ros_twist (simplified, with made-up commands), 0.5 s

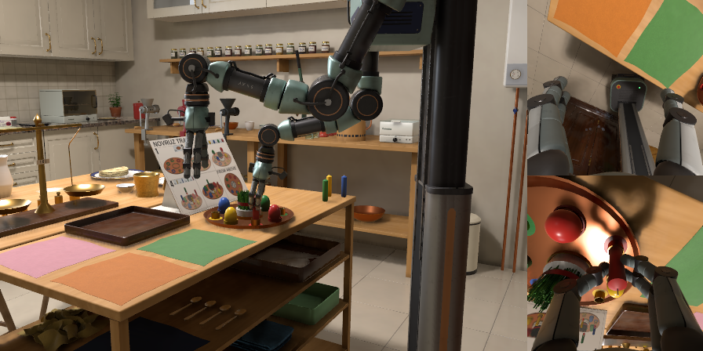R 416 -249 835, 19 -2 -98, 13 99 1, 12, tips 0 -15 145, 12 15 146, -12 14 147. L 511 176 1028, 0 0 -100, 0 -100 0, 126, tips 0 75 145, 12 -74 147, -12 -74 147. Base. Camera 246 1375 1226, 9 -98 -18, -100 -9 0

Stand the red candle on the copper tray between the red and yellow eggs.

right_twist: {linear: {x: 0.000, y: 0.000, z: -0.018}, angular: {x: 0.00, y: 0.00, z: 0.00}}
right_gripper: {position: 0.000}
right_thumb: {thumb_x: 0.000, thumb_y: 0.000, thumb_z: 0.000}
right_index: {index_x: 0.000, index_y: 0.000, index_z: 0.000}
right_middle: {middle_x: 0.000, middle_y: 0.000, middle_z: 0.000}
left_twist: {linear: {x: 0.000, y: 0.000, z: 0.000}, angular: {x: 0.00, y: 0.00, z: 0.00}}
left_gripper: {position: 0.126}
left_thumb: {thumb_x: 0.000, thumb_y: 0.000, thumb_z: 0.000}
left_index: {index_x: 0.000, index_y: 0.000, index_z: 0.000}
left_middle: {middle_x: 0.000, middle_y: 0.000, middle_z: 0.000}
cmd_vel: {linear: {x: 0.000, y: 0.000}, angular: {z: 0.000}}
